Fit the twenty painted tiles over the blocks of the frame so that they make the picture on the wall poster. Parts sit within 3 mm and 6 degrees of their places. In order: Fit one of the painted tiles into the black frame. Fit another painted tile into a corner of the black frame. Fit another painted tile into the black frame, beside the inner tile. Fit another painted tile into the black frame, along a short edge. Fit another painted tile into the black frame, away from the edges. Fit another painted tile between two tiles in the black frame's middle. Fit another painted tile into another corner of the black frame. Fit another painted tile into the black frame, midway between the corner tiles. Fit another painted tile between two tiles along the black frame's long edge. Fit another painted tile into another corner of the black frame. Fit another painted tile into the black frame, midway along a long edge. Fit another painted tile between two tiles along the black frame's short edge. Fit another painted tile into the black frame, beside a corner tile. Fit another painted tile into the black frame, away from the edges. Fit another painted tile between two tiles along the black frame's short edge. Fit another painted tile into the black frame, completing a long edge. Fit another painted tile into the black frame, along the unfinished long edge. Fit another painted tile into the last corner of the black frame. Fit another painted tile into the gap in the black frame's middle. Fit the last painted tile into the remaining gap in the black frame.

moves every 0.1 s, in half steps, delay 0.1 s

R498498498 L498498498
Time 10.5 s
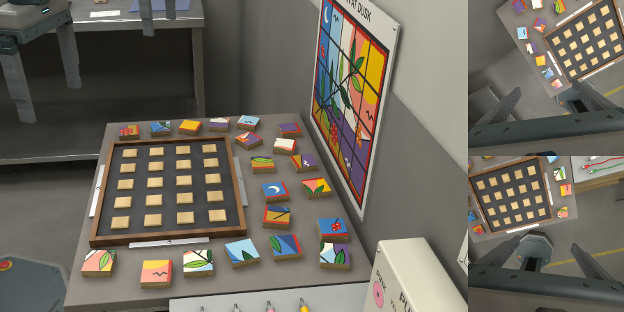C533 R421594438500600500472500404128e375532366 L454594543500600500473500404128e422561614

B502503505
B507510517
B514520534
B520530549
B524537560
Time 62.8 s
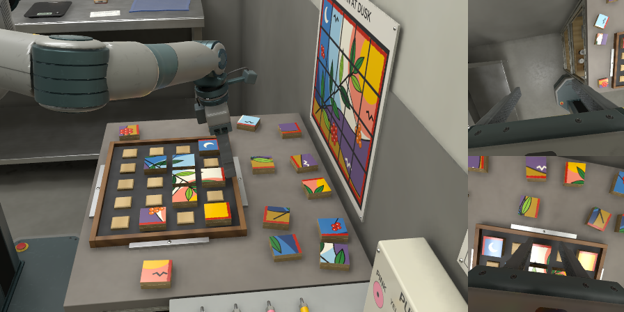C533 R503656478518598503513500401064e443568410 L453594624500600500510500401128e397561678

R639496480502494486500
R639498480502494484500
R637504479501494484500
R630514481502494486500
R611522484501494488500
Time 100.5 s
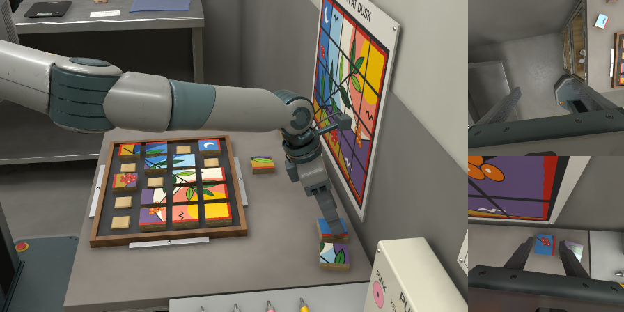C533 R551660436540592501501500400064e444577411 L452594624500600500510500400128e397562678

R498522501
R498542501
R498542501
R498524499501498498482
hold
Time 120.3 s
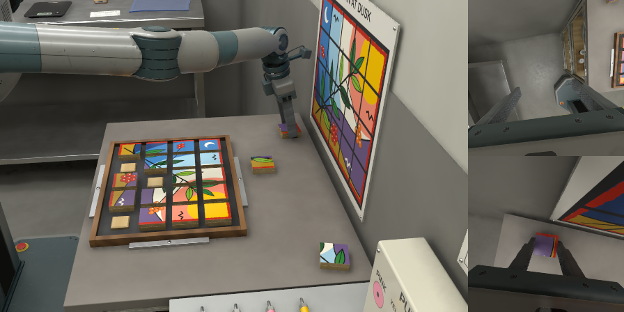C533 R539667540524597504518500402053e459588481 L452594624500600500510500400128e397561678

R493450494500502500500
R479438479501510498500
R459448461502518501500
R434466433502530501500
R415476413501540502500
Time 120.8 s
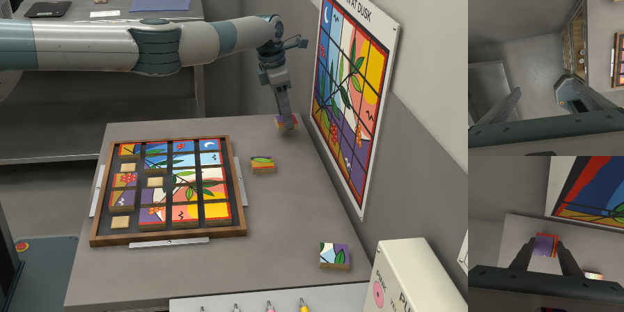C533 R533657534525597502509500400053e460580468 L452594624500600500510500400128e397561678

R399486396499548502500
R388492389499552502500
R384498383499554502500
R384498383501554502500
R384498383501556504500
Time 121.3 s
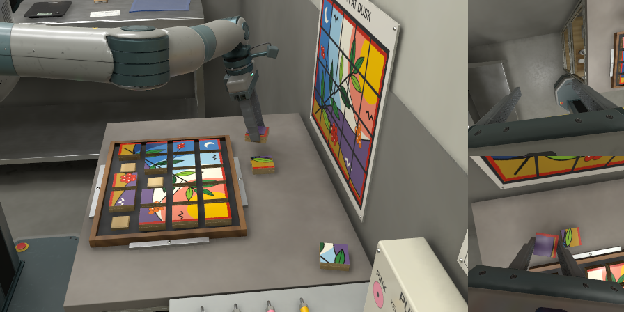C533 R513656513525597494475501403053e458576445 L453594624500600500510500400128e397561678

R384500383499556504500
R382500383499556504500e461490404
R382500383499556502500e455494402
R384500383499556502500e450498400
R384498383499556502500e446504405
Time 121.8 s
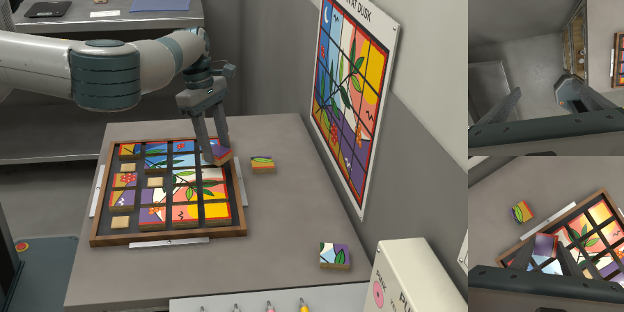C533 R485656486520597485435501424053e447574416 L453594624500600500510500400128e397561678

R384500383499556504500e441504408
R384500383499556504500
R384500383499556504500
R384498383499554502500
R381500385499554502500
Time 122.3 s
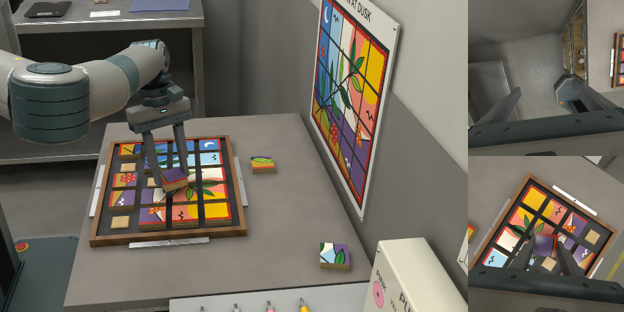C533 R461656461511597479410501457053e431575395 L453594624500600500510500400128e397561678

R383504387499554502500
R399512402499548502500e408510424
R422520424499538502500e427508444
R453518453499524502500
R477512479
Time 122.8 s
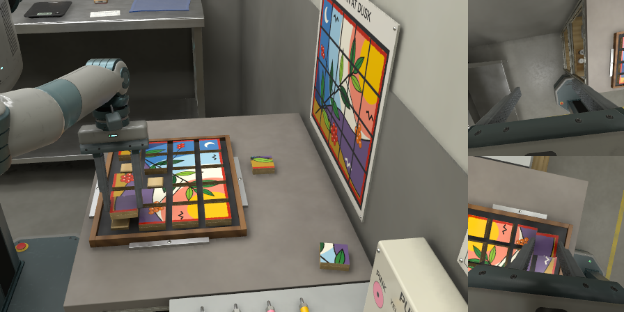C533 R441659442503597476401501488053e412577378 L452594624500600500510500400128e397561678

hold
hold
hold
R498510499
R498522499
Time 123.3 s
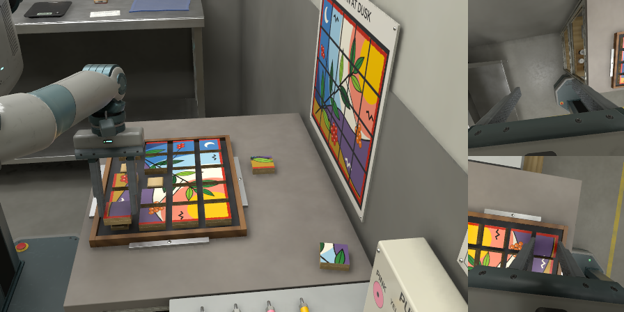C533 R440659441503597476401500490053e412578378 L453594624500600500510500400128e397561678

R498530499
R498526499
R498516501
R498508501500498500515
R498502499500498500504
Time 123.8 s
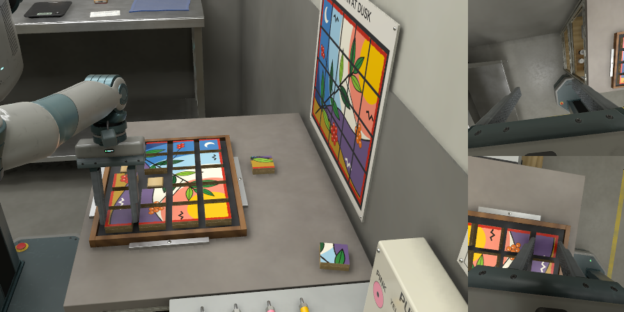C533 R440665441502597476401500490053e412580378 L453594624500600500510500400128e397561678

R498500499
hold
R498494499
R498472499
R502448499498500499507
R522446496498492499500
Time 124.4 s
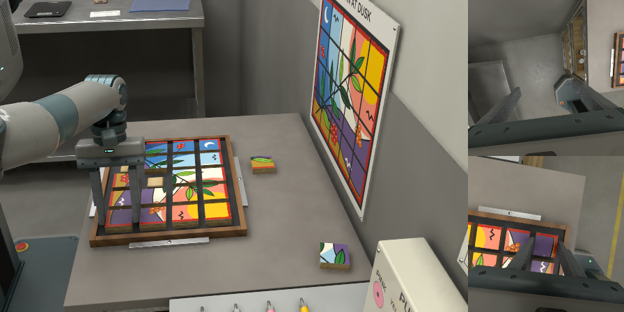C533 R440662441503597476401500489062e412579378 L453594624500600500510500400128e397561678

R551458490498482499500
R593478479498466499500
R627490472498456499500e519486514
R647496465497448497500e524488517
R654498465497444497500e526492518
